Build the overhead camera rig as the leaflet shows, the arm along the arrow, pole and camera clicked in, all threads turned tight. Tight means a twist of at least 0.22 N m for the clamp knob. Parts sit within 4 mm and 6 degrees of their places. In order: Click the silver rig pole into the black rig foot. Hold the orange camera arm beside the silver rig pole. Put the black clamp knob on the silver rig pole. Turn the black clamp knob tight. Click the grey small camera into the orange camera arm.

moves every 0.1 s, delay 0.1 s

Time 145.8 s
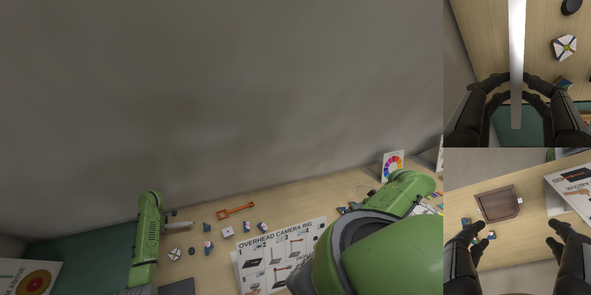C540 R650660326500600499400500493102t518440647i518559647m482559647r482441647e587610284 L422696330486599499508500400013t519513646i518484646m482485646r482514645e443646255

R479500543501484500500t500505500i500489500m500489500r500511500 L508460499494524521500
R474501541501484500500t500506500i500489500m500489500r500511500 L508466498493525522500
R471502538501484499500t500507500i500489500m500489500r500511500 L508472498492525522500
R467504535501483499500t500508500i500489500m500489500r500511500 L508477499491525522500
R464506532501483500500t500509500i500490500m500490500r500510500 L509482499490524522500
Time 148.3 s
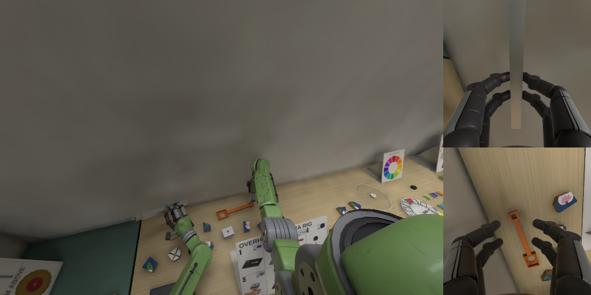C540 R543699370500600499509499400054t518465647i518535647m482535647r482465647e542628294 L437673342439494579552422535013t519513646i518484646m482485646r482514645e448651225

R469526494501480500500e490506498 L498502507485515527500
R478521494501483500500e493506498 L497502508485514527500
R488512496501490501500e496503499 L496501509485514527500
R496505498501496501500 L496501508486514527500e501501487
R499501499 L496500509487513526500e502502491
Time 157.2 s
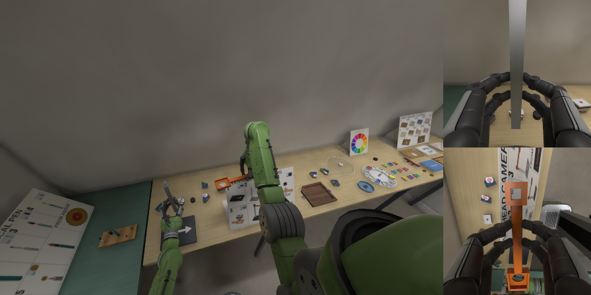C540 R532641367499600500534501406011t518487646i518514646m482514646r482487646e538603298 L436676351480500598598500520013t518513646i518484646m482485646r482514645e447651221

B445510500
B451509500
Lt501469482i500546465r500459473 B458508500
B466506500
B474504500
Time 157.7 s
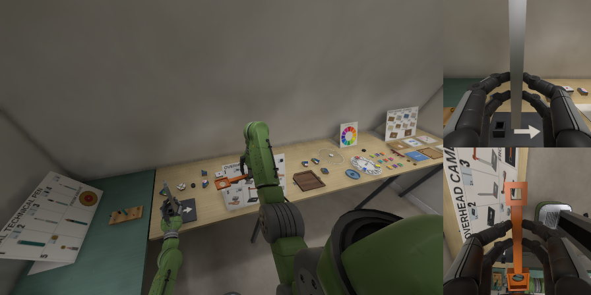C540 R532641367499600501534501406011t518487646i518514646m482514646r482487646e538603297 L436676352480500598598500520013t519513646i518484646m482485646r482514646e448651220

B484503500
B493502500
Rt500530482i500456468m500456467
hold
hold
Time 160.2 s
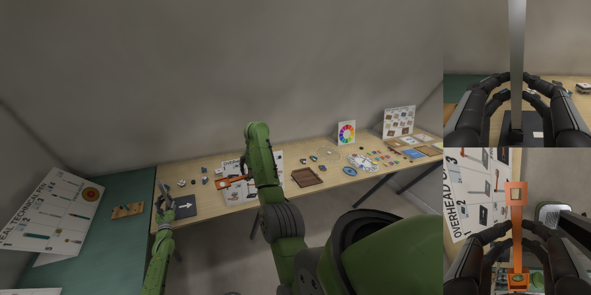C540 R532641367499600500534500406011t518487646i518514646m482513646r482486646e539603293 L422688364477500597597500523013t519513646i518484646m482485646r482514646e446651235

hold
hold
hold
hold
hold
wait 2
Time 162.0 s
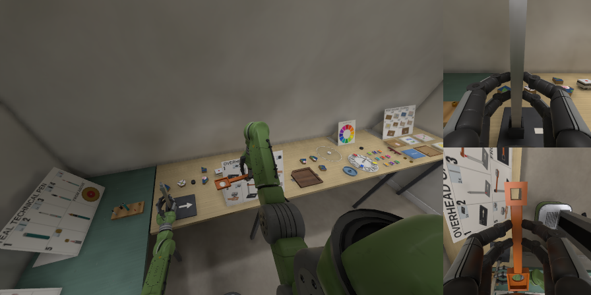C540 R532641366499600500534500406011t518487646i518514646m482513646r482486646e539603293 L422692365478500598598501522013t519514646i518485646m482485646r482514646e446651239

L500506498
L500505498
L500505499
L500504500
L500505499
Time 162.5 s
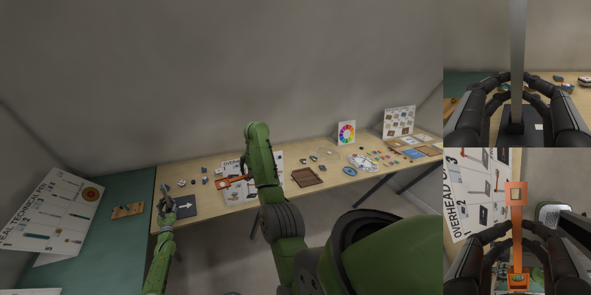C540 R532641366499600500534500406011t518487646i518514646m482513646r482486646e539603293 L422696365478500598598501522013t519514646i518485645m482485646r482514646e445650242

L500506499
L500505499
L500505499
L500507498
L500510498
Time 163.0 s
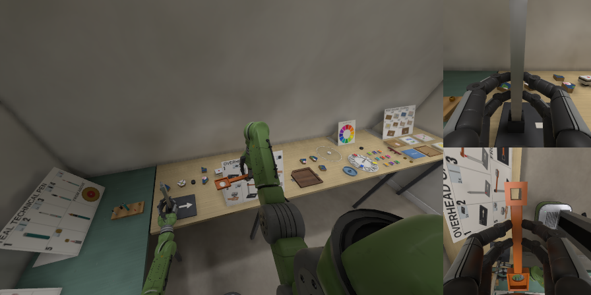C540 R532641367499600500534501406011t518487646i518514646m482513646r482486646e539603294 L422698365478499598598501522013t519514647i518485646m482485646r482514646e445649246

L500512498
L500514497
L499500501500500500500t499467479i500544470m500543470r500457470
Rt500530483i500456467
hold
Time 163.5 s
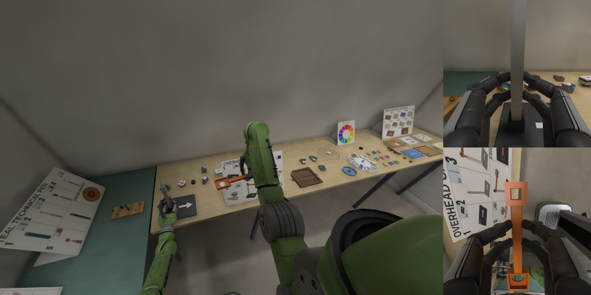C540 R532641367499600500534501406011t518487646i518514646m482513646r482486646e538603295 L421698366478498598598501522013t519513646i518485646m482485645r482514646e444649247

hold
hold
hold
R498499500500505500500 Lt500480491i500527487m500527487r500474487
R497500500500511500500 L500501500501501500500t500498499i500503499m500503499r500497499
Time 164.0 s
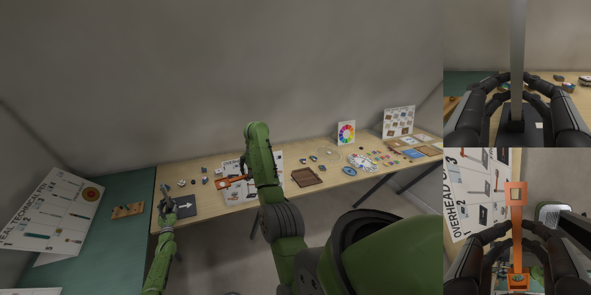C540 R532641367499600500534501406011t518487646i518513646m482513646r482486646e539603294 L422698365478498598598501522013t519513646i518485646m482485645r482514645e444649246

R495500501500520500500 Lt500501500i500499500m500499500r500501500
R493500501500527500500 L499501500501500500500t500501500r500501500
R492499501500531500500 L500500496t500501500i500499500m500499500r500501500
R492499501500533500500e497503503 L502500490t500502500i500499500m500499500r500501500
R492499500500533500500 L505500478500499500500t500509499i500492500m500492500r500508500
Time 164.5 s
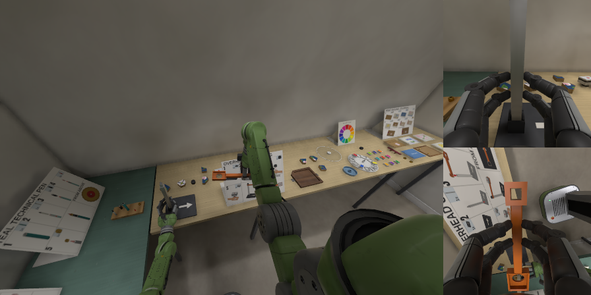C540 R530642367500600500494500400011t518487646i518513646m482513646r482486646e538605295 L422698364478497598598501522019t519516647i518482646m482482646r482517646e445649246

R492499499500533501500 L507498470499497500500t499514499i500486500m500486500r500514500
R493499499501531500500 L506498474496492499500t499517499i500483500m500482500r500518500
R493499500501529500500e497493501 L504497485494487497500t499512500i500489500m500488500r500513500e504503487
R493499501500528500500e497488500 L504498492493485496500e504502490
R493500502500528501500e497494502 L504499494491484496500i500498500e502502494
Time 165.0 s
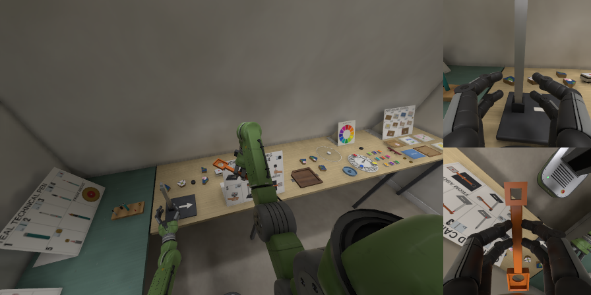C540 R525642369500600501435501424011t518487646i518513646m482513646r482486646e536605296 L424699354465504594594500535054t518535646i518465646m482465646r482534646e448652231

R493500502500529501500e497499502 L505499493490481494500e502501498
R492499501500531500500e497499502 L507499490488474491500e506498513
R492499500500533500500e496499503 L509500488485469488500e505497513
R492499500501533500500e496498502 L511501488484466484500e515493539
R492499501501533500500e497498503 L512501489485464482500e518486551
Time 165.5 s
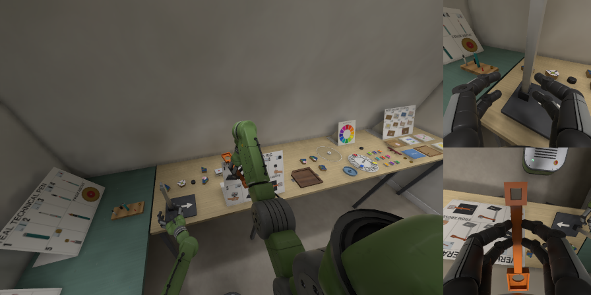C540 R521641370500600501404500471011t518487646i518513646m482513646r482486646e534603297 L427698348432531567570499571056t518536646i518464646m482464646r482536646e452650238

R492499501500533501500e497499505 L512499490488463479500
R492501501500533501500 L512500489490462477500
R492499501500533500500 L512498489493460476500
R491499500500533500500e496494502 L511498489497459475500e505483534
R491499500501533500500e497490501 L511498489501459475500e496480541
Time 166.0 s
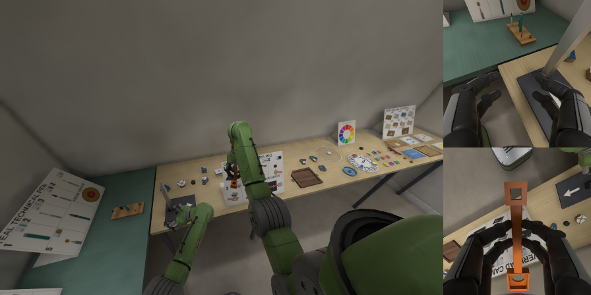C540 R517643370500600500404500526011t518487646i518513646m482513646r482486646e532605299 L433701341425565513516498599056t518536646i518464646m482464646r482536646e458643260

R491498499501534500500e497495502 L510498489504458475500
R491497500501534500500e496496504 L510497489508457475500
R492500500500533500500e496500505 L510500486511457477500
R492499500500533501500e496500506 L510500487514458479500e482508485
R492499500500532501500 L510501486517459482500
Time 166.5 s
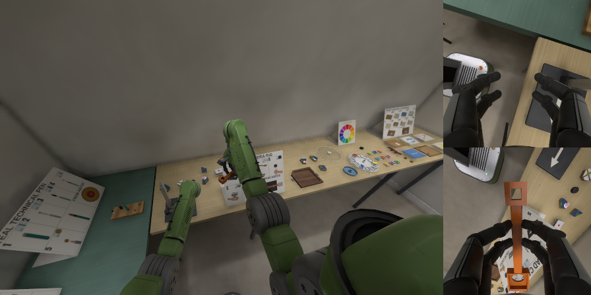C540 R512642371500600500442500582011t518487646i518513646m482513646r482486646e530601299 L442700334472594480437498578056t518536646i518464646m482464646r482536646e451639267

R493498500501529500500 L510500486518461486500
R494500499500524500500e497499502 L508501487516467489500
R496499499500515500500 L506500492512477493500
R498499499500507500500 L503500495507486497500
hold
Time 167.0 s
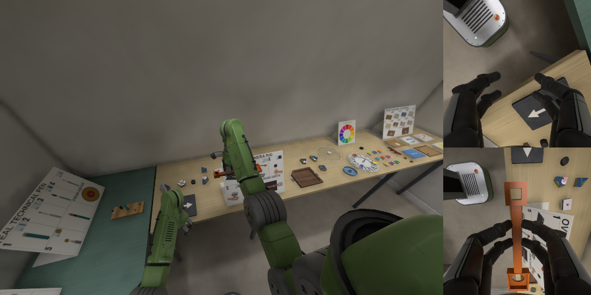C540 R509642372500600500481500598011t518487646i518513646m482513646r482486646e529601301 L448701329499600500405499531056t518536646i518464646m482464646r482536646e448647252

R500499500501501500500
hold
hold
hold
hold
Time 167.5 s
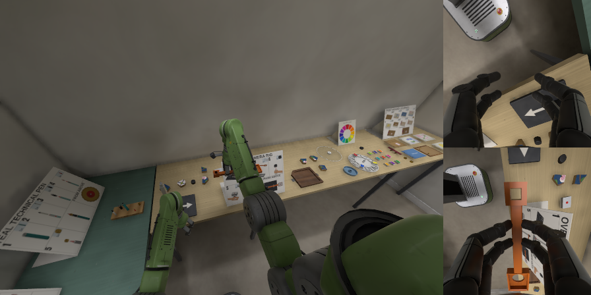C540 R509642372500600500482500598011t518487646i518513646m482513646r482486646e529602300 L448701329500600501404499529056t518536646i518464646m482464646r482536646e448647251

R500499497
L500500499
hold
hold
hold
B503499499
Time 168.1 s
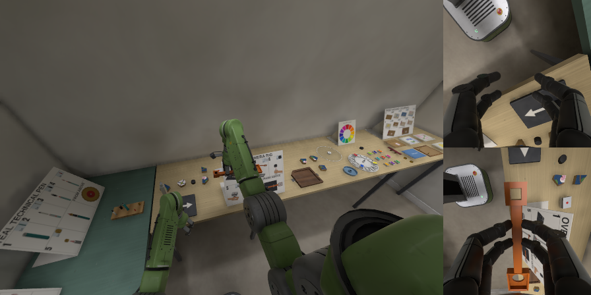C540 R509642372500600500482500598011t518487646i518513646m482513646r482486646e529602300 L448702329500600501404499529056t518536646i518464646m482464646r482536646e448647251

B510497498
B518494496
R501501503499500500500 B526492494
R501501504 B533490492
B540487491
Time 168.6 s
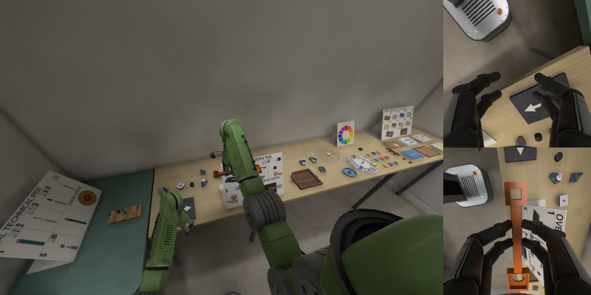C540 R509642373500600500482500598011t518487646i518513646m482513646r482486646e529602305 L448701330500600501404499529056t518536646i518464646m482464646r482536646e448647256

B545485490
R501500499 B548485489
B550484488
B552483488
B551483488
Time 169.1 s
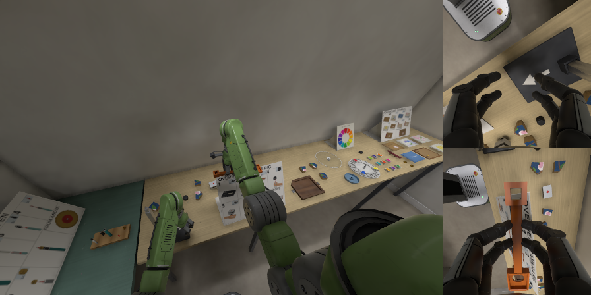C540 R509642372500600500482500598011t518487646i518513646m482513646r482486646e530601304 L448702329500600501404499529056t518536646i518464646m482464646r482536646e449647255

B550484488
B547485489
B543486490
B538488491
B531490492
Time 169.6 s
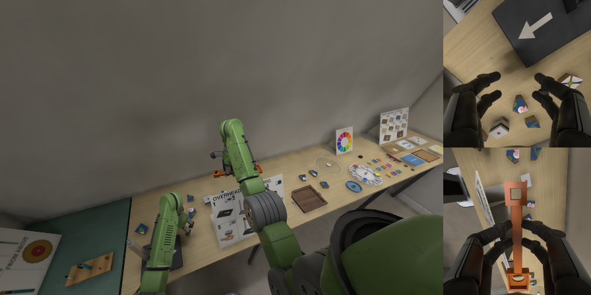C540 R509642371500600500482500598011t518487646i518513646m482513646r482486646e530601301 L448702328499600501404499529056t518536646i518464646m482464646r482536646e448647252

B523493494
B516495496
B508498499
hold
hold
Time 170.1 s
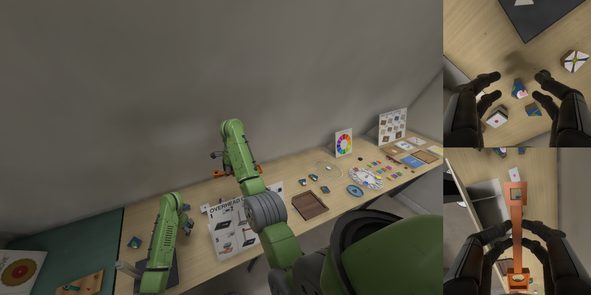C540 R509642371500600500482500598011t518487646i518513646m482513646r482486646e529601299 L448702328499600501404499529056t518536646i518464646m482464646r482536646e448647249

hold
hold
hold
hold
hold
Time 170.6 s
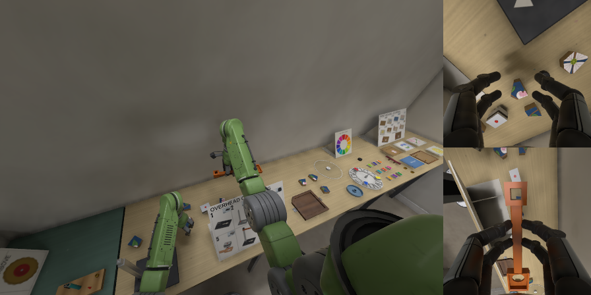C540 R509642372500600500482500598011t518487646i518513646m482513646r482486646e529601301 L448702329500600501404499529056t518536646i518464646m482464646r482536646e448647252

hold
hold
L494499501500495500500
L487500505500490500500
Rt500529484 L478500511500481500500
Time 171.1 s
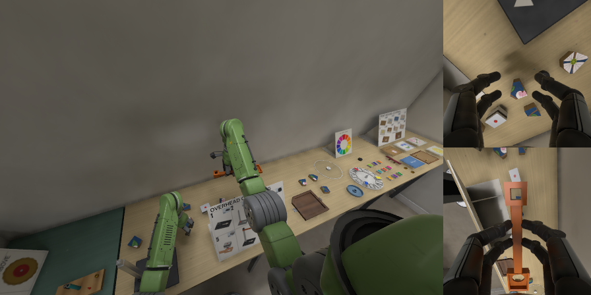C540 R509642372500600500482500598011t518487646i518513646m482513646r482486646e529601301 L446702330499600501403499524056t518536646i518464646m482464646r482536646e447646253

L469502515500474500500
L466507515500471499500
L470511513500471499500
L480512508500478500500
L491511502501486501500
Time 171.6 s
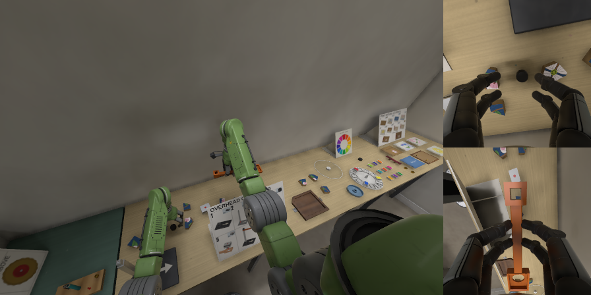C540 R509642372500600500482500598011t518486646i518513646m482513646r482486646e530601300 L431705337501600500403500477056t518536646i518464646m482464646r482536646e443643261

L498506499501493501500
hold
L501499499
hold
hold
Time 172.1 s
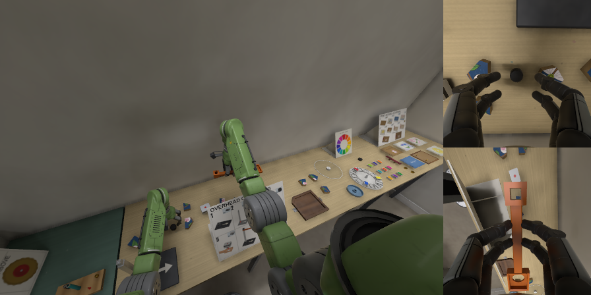C540 R509642372500600500482500598011t518486646i518513646m482513646r482486646e529601301 L430708338500600500405500468056t518536646i518464646m482464646r482536646e442643261

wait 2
L500499499
hold
L501499500
hold
L500499499
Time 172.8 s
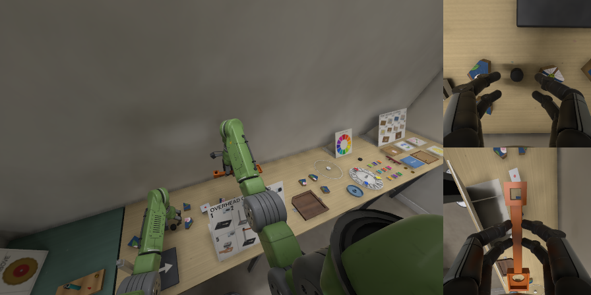C540 R509642372500600500482500598011t518486646i518513646m482513646r482486646e529601300 L430708338500600500405500468056t518536646i518464646m482464646r482536646e442643261

hold
hold
L500507500t500495500i500505500m500505500r500495500
L499516501t500489500i500510500m500511500r500490500
L499524501t500492499i500512498m500512498r500488498
L500527500500500499500t500499500i500501500m500501500r500499500
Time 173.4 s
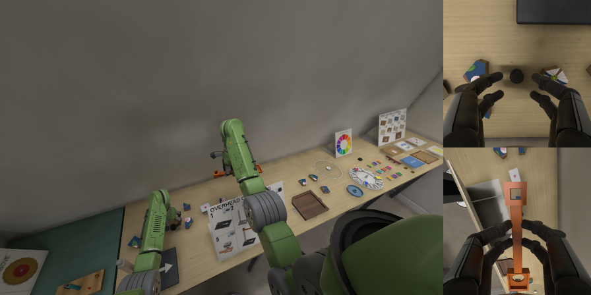C540 R509642372500600500482500598011t518486646i518513646m482513646r482486646e529601301 L430714339500600500405500468040t518528646i518472646m482473646r482528646e442642263

L500522499t500498501i500502501m500502501r500498501
L500514499t500490498i500513497m500513497r500487497
L500506499t500476492i500533488m500532488r500468488
L500501498t500498500i500503500m500502500r500498500
Lt500509503i500488504m500488504r500512504
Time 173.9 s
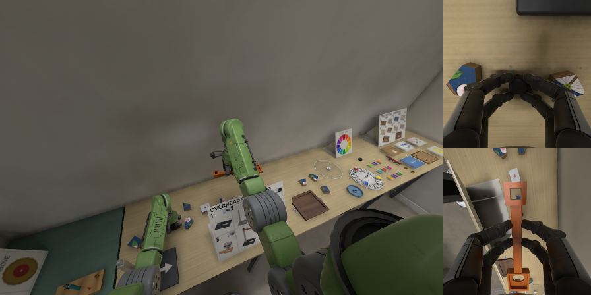C540 R509642372500600500482500598011t518486646i518513646m482513646r482486646e530601300 L430721339501600500405501469011t518515643i518488642m482490641r482512642e442642264

Lt500513504i500483505m500481506r500517505
Lt500506501i500490502m500490502r500510502
Lt500501500i500497500m500497500r500502500
Lt500496500i500504500m500504500r500497500
L500500498500500501500t500495500i500506500m500505500r500495500
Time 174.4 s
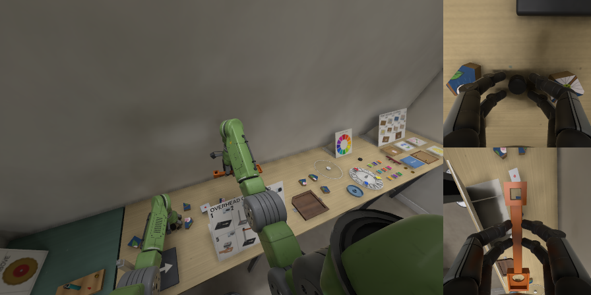C540 R509642372500600500482500598011t518486646i518513646m482513646r482486646e530601300 L430722339501600500405501469036t518525647i518474647m482474646r482526646e442642264

L499500498t500495500r500495500
Lt500495500i500506500m500505500r500495500
Lt500495500i500506500m500505500r500495500
Lt500495500i500506500m500505500r500495500
Lt500495500i500506500m500505500r500495500
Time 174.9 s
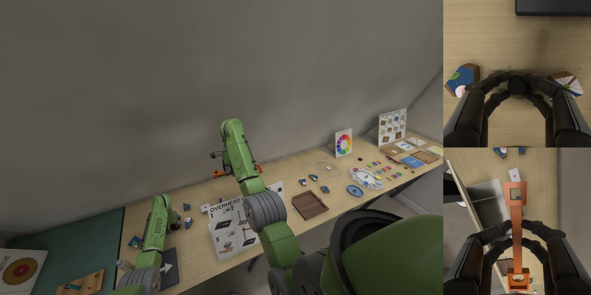C540 R509642372500600500482500598011t518486646i518513646m482513646r482486646e529601300 L430722338500600500405500469018t518517647i518483647m482482647r482519647e442642264

Lt500495500i500506500m500505500r500495500
Lt500495500i500506500m500505500r500495500
Lt500495500i500506500m500505500r500495500
Lt500499499i500503498m500502499r500498499
Lt500495498i500509496m500508497r500492497
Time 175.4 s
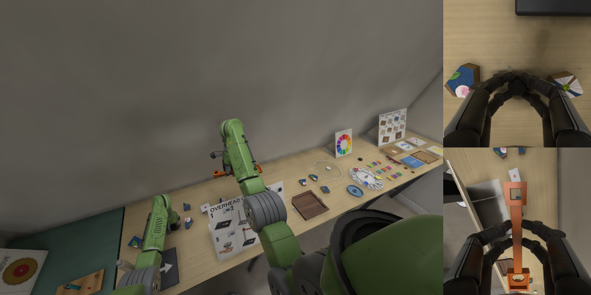C540 R509642372500600500482500598011t518486646i518513646m482513646r482486646e529601300 L430722339500600500405500469009t518512647i518488648m482486647r482514647e442642264

Lt500490496i500515493m500514494r500486494
Lt500488495i500517492m500516493r500483493
L500495499
L500488499r500485493
L500478499500497500500t500493497i500511496m500509496r500490496
